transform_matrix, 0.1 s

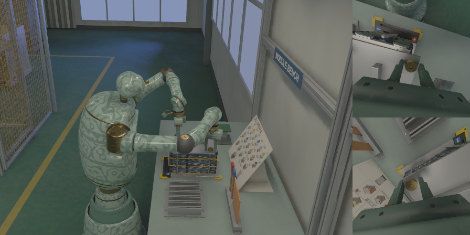R 566 -39 183, 0 0 -100, -94 34 0, 38. L 395 135 185, 0 0 -100, 1 100 0, 38. Base. Camera 289 -1688 1155, 5 90 -43, 100 -4 2
right matrix: -0.343 -0.939 -0.001 0.566 -0.939 0.343 0.000 -0.039 0.000 0.001 -1.000 0.183; gripper: 0.038
left matrix: -1.000 0.010 0.001 0.395 0.010 1.000 0.001 0.135 -0.001 0.001 -1.000 0.185; gripper: 0.038
base: 0.000 0.000 0.000

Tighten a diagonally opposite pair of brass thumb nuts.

right matrix: 0.164 -0.987 0.001 0.567 -0.986 -0.164 -0.009 -0.039 0.009 0.001 -1.000 0.183
left matrix: -0.880 -0.476 0.002 0.396 -0.476 0.880 -0.007 0.135 0.001 -0.007 -1.000 0.185
